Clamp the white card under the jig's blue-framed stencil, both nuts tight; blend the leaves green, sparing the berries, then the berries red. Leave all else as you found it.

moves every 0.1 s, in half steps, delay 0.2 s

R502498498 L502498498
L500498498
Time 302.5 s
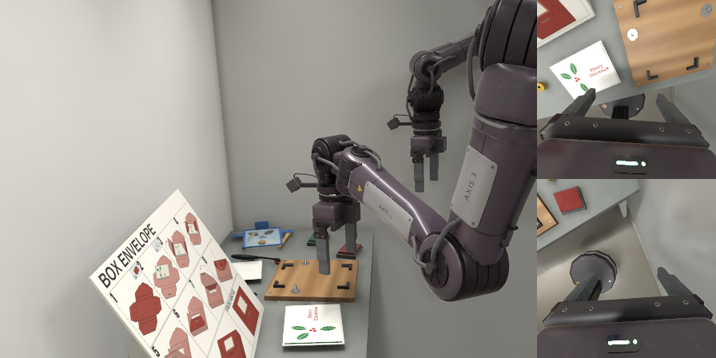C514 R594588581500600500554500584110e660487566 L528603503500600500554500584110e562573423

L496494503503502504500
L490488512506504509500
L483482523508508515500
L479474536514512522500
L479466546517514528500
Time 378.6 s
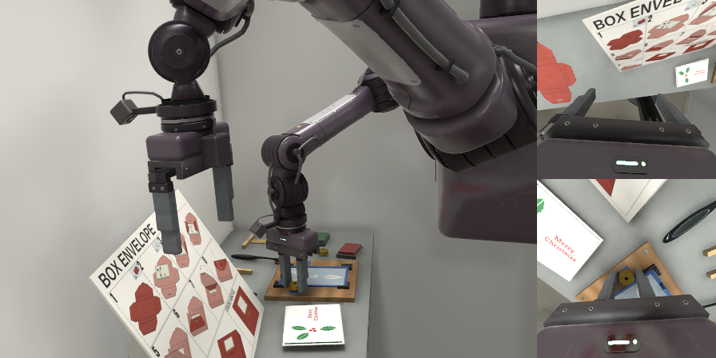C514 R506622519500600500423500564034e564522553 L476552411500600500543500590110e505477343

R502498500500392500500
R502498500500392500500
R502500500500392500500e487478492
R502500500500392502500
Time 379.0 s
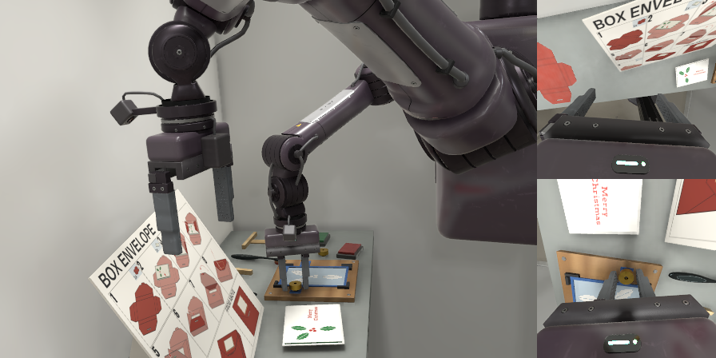C514 R506622519500600500401500487034e562518552 L476552411500600500543500590110e505478343

R502498500500392502500e489474492
R504498501500392500500
R502498500500392500500
R502498500500394500500e493492495
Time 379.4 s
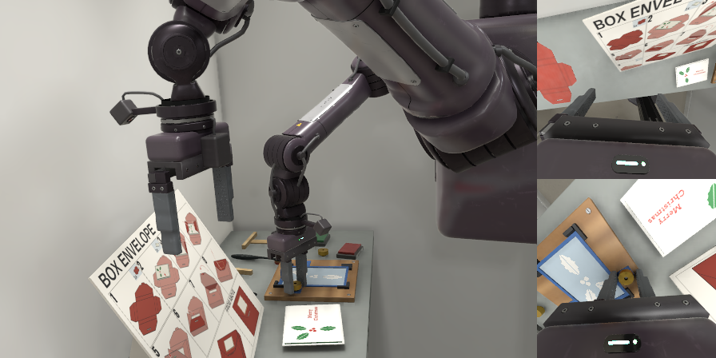C514 R506623519500600500442500418034e560512551 L476552411500600500543500590110e505477343

R502498500500394500500
R502500502500392500500e495502497
R502500500500392500500
R504500499500392500500e495504497
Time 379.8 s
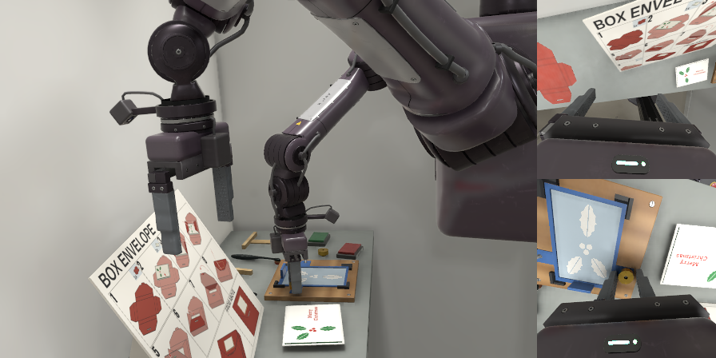C514 R506622519500600500520500402034e559509549 L476552411500600500543500590110e505477343

R502498500500392500500e503508504
R502498502500392500500e498504498
R502498502500392500500
R502498500500392500500
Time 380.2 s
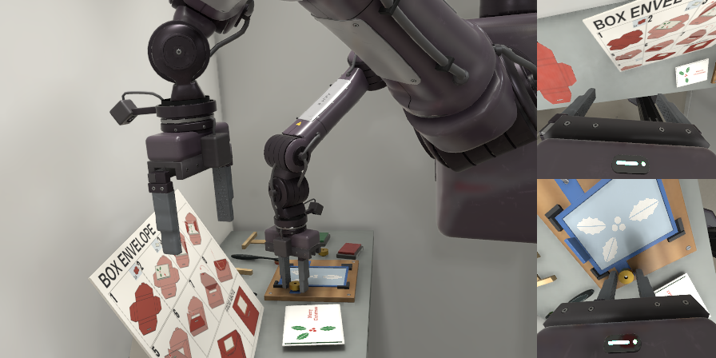C514 R506622519500600500590500457034e559509550 L476552411500600500543500590110e505477343

R502498498500400500500
R502498500500438500500
R502498500500478500500
hold
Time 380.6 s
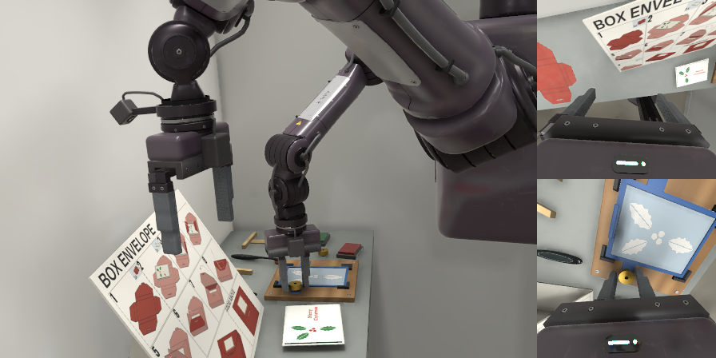C514 R506622519500600500597500525034e557506548 L476552411500600500543500590110e505477343

hold
R502500502500502500466
hold
hold
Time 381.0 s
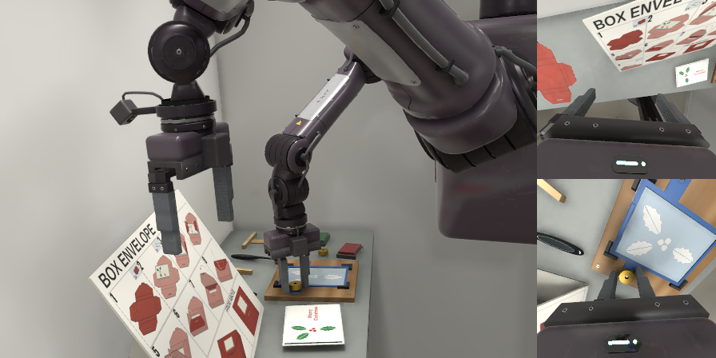C514 R506622519500600500594500534034e557505547 L476552411500600500543500590110e505477343

hold
hold
hold
R502498500500506500500
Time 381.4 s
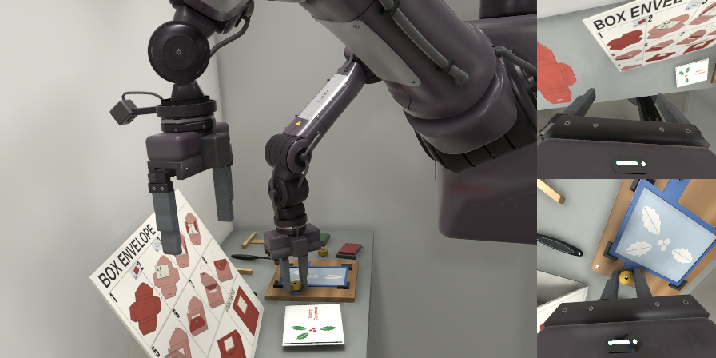C514 R506622519500600500594500534026e557505547 L476552411500600500543500590110e505477343

R502498498500544502500
R502498498500584502500
R502498498500600502500
R502498498500604502500
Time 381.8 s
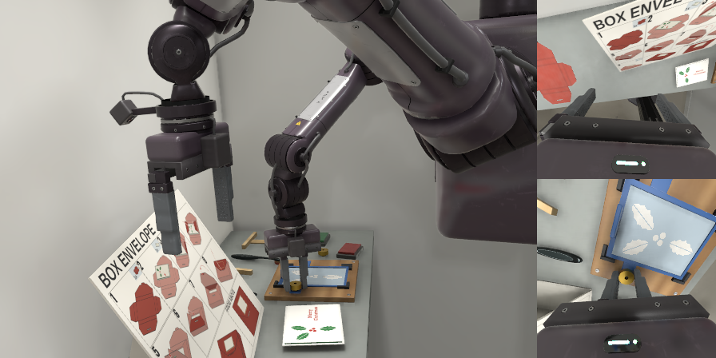C514 R506622519500600500600500502026e558508549 L476552411500600500543500590110e505477343

R502498498500606502500
R502498498500606502500
R502498498500604502500e507522505
R502498498500604502500
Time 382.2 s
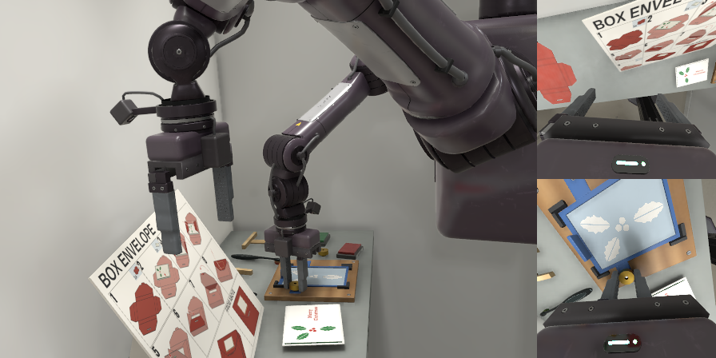C514 R506623519500600500578500437026e560512551 L476552411500600500543500590110e505477343

R502498498500604502500
R502498498500604502500
R502498498502604502500
R502498498502604500500e502520500
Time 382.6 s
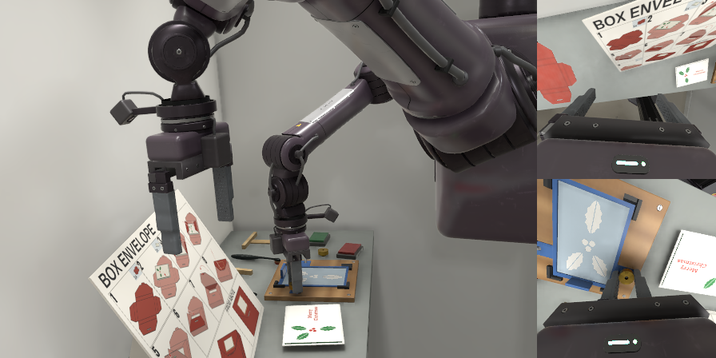C514 R506623519500600499509499400026e562517552 L476552411500600500543500590110e505477343

R502498498502606500500
R502498498502606500500
R502498498502604500500e502516500
R502498498502604500500
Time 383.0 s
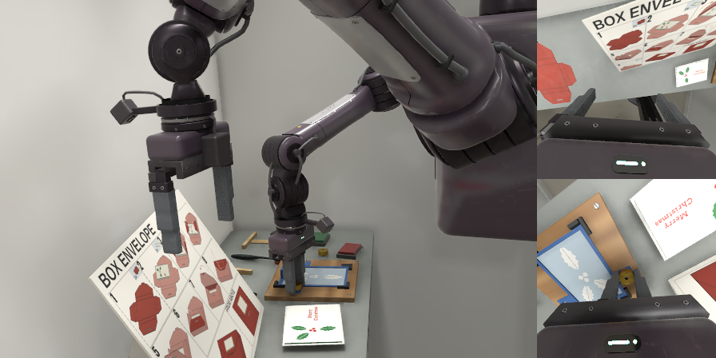C514 R506623519500600499435499424026e564522553 L476552411500600500543500590110e505477343

R502498498500604500500
R502498498500606500500
R502500498500608500500e497514496
R500500500500608500500
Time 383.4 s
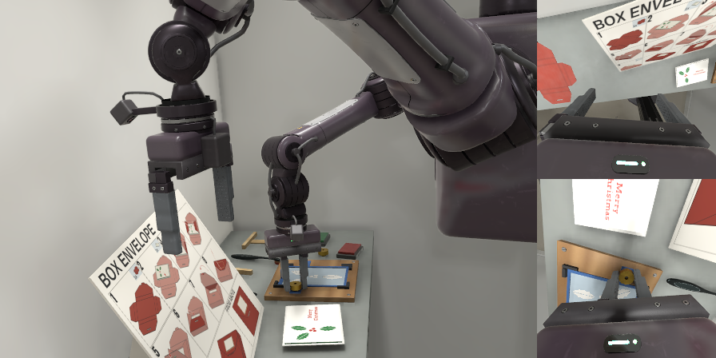C514 R506623519500600500400500492026e566526553 L476552411500600500543500590110e505477343

R502500500500608500500e498504498
R502500500500602500500e496498499
R502500500500564500500
R504500499500526500500
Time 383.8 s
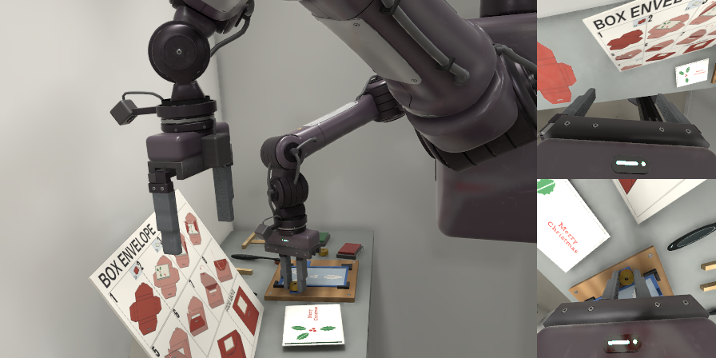C514 R506623519500600500424500565024e566528553 L476552411500600500543500590110e505477343

hold
hold
R504500501500550500500
R504500501500592500500e498500498
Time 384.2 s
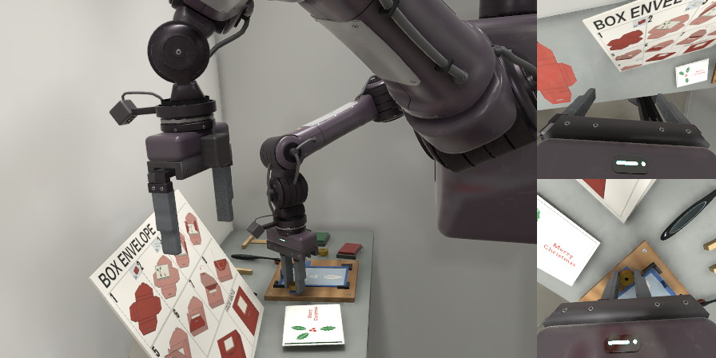C514 R506623519500600500436500577025e566528553 L476552411500600500543500590110e505477343

R504500499500606500500
R504500497500600500500e500508498
R504498499500564500500
R504498497500526500500
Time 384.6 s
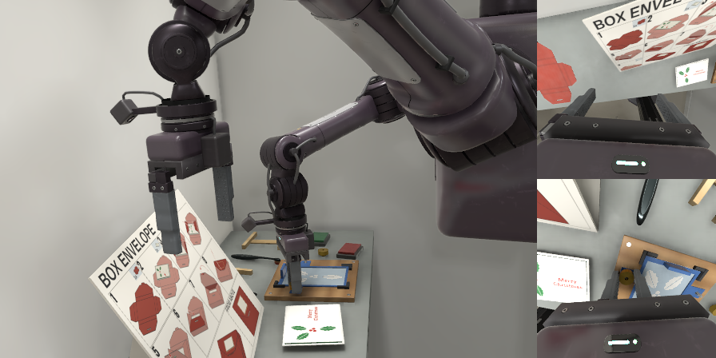C514 R506623519500600500493500600025e566529553 L476552411500600500543500590110e505477343

hold
hold
R502498498500504500513
hold
hold
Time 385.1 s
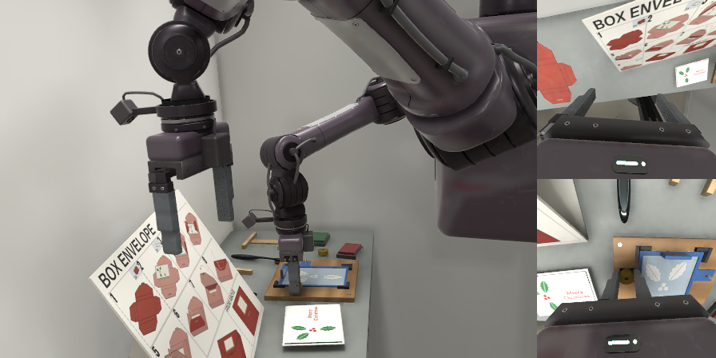C514 R506623519500600500510500599025e566530553 L476552411500600500543500590110e505477343

hold
hold
hold
R502486500500502502506e498484502
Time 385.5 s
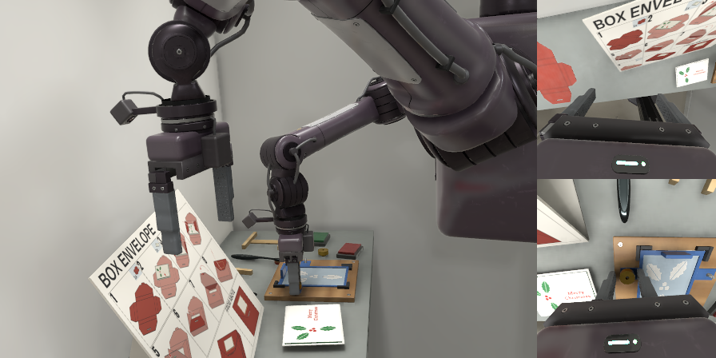C514 R506623519500600500511500599038e566530553 L476552411500600500543500590110e505477343

R502470502500500502500e494466503
R506450511500488500500e499446506
R512440524500474500500e508432511
R521458545500452500500e527442516
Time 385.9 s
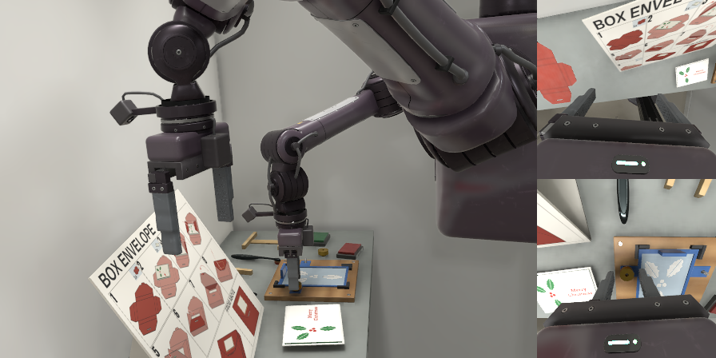C514 R506617520500600500508500600044e566522554 L476552411500600500543500590110e505477343

R528484564500432498500e537466518
R530496574500424498500e541480518
R528500575500422500500e543486515
R530500574500420500500e543488513
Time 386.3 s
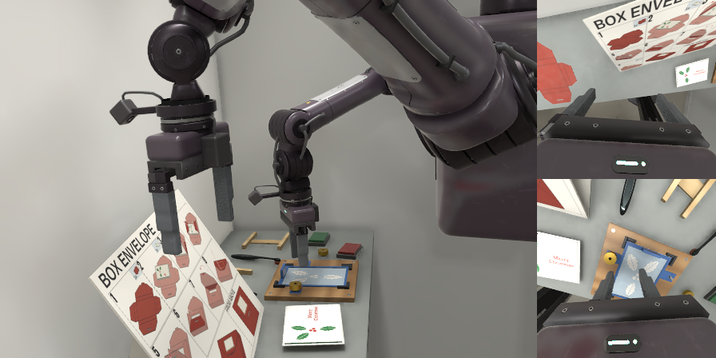C514 R510611530500600500470500595044e572514557 L476552411500600500543500590110e505477343

R530498574500418500500e538488510
R530496572500418500500e534496509
R530500572502420500500
R530500574502420500500
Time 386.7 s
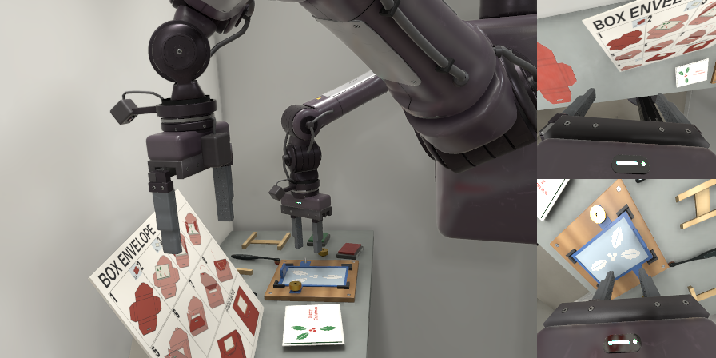C514 R517611549500600499416500554044e584511561 L476552411500600500543500590110e505477343

R530500572500420500500
R530500572500420500500
R527504569500424500500
R520526551500440500500
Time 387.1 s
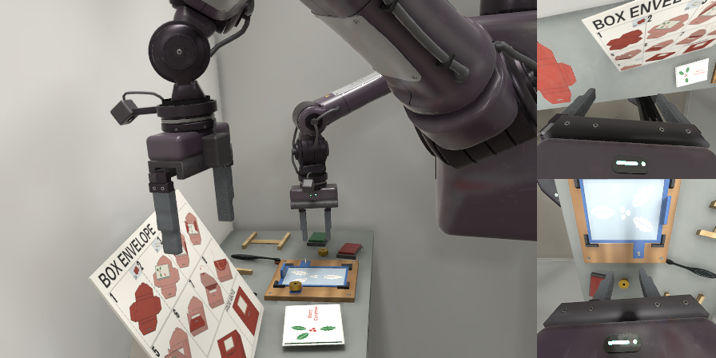C514 R523611563500600499400500505044e589511562 L477552411500600500543500590110e505477343

R513548532502460502500
R508544515502480500500
R503528504
R502514498
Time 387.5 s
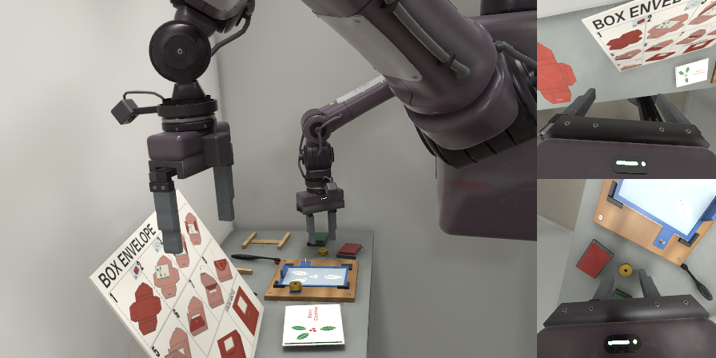C514 R527619574500600500406500466044e591512562 L477552411500600500543500590110e505477343

R502506498
R502502498
R502502498
R502500498
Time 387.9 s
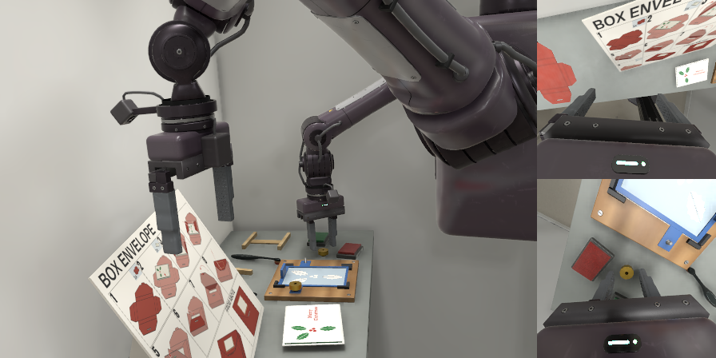C514 R527622574500600500406500465044e589514562 L477552411500600500543500590110e505477343

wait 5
R502498498
hold
hold
R500504498
R500510498500498502500
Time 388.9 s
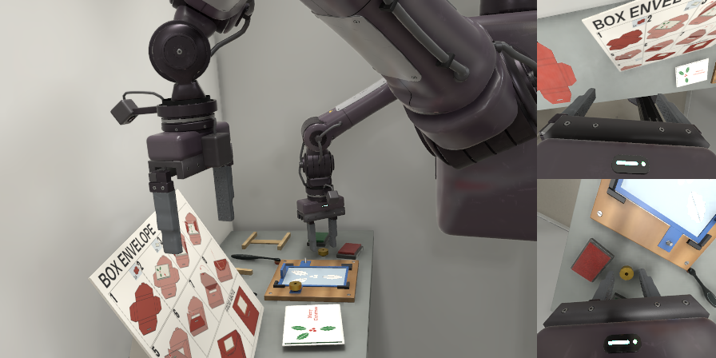C514 R527622574500600500406500465044e589514562 L477552411500600500543500590110e505477343

R502514500
R502514500
hold
R502500498
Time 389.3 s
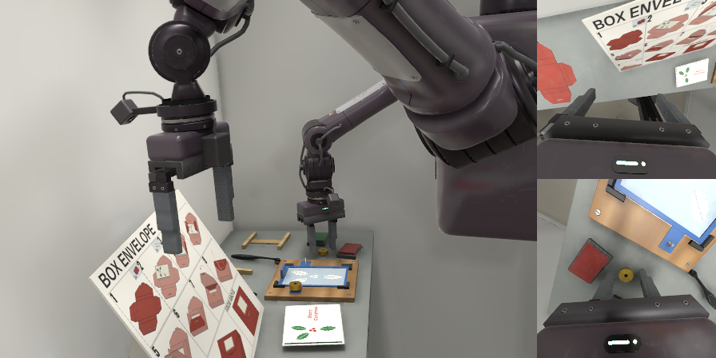C514 R527624574499600500407500464044e589515562 L476552411500600500543500590110e505477343

hold
hold
R502498498500500500460
R502498498500500500460
R502498498500500500460
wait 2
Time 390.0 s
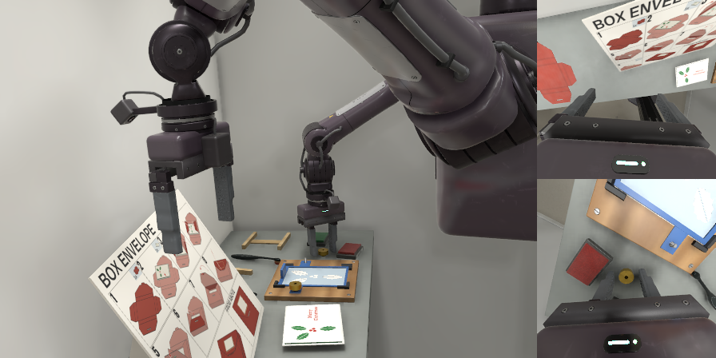C514 R526625574499600500407499464044e589515562 L477552411500600500543500590110e505477343

R502498500500500500469
hold
R502498498
hold
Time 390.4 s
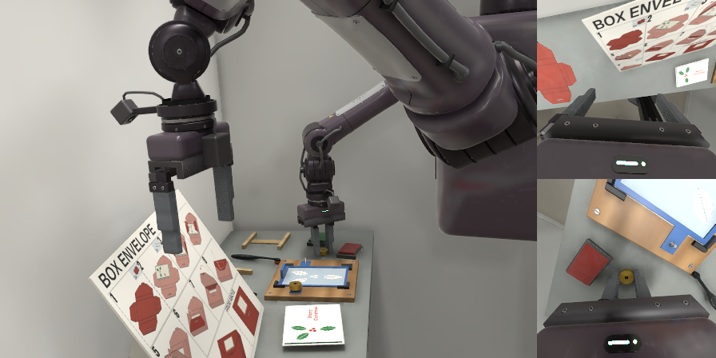C514 R527625574499600500407499464024e589515562 L477552411500600500543500590110e505477343

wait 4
R502482498
R500462498
R494436489500490500500
R486420476500476500500
